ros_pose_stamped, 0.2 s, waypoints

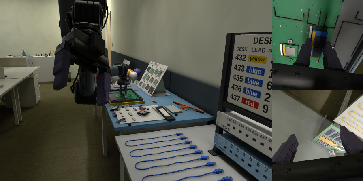R -13 -706 389, -10 -67 -74, 75 43 -49, 94. L 318 461 58, 0 0 -100, -100 0 0, 29. Base. Camera -19 -1100 490, 27 93 -25, 96 -27 1
right_pose: {position: {x: -0.0135, y: -0.7062, z: 0.3889}, orientation: {x: 0.406, y: 0.840, z: -0.345, w: 0.106}}
right_gripper: {position: 0.0940}
left_pose: {position: {x: 0.3177, y: 0.4606, z: 0.0580}, orientation: {x: 0.706, y: -0.708, z: -0.002, w: 0.000}}
left_gripper: {position: 0.0291}
base: {forward: 0.0000, left: 0.0000, turn_left: 0.000}

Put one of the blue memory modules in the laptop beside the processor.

right_pose: {position: {x: -0.0136, y: -0.7064, z: 0.3891}, orientation: {x: 0.406, y: 0.839, z: -0.345, w: 0.106}}
left_pose: {position: {x: 0.3177, y: 0.4606, z: 0.0554}, orientation: {x: 0.706, y: -0.708, z: -0.002, w: 0.001}}
left_gripper: {position: 0.0233}
base: {forward: 0.0000, left: 0.0002, turn_left: 0.000}
